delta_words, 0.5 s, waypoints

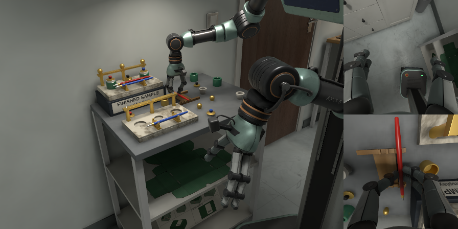R -6 489 1158, -1 100 0, -85 -1 -53, 6, tips 0 -11 145, 12 11 146, -12 11 146. L 80 392 449, -41 91 -7, -16 0 99, 126, tips 0 75 145, 12 -74 147, -12 -74 147. Base. Camera 534, -3 46 89, 100 6 0

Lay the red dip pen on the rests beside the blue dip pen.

R right 14 up 70 near 86 tipnear 5 ccw 27 tipleft 5 close 6t500508497i500493498m500496499 L right 0 B500500500
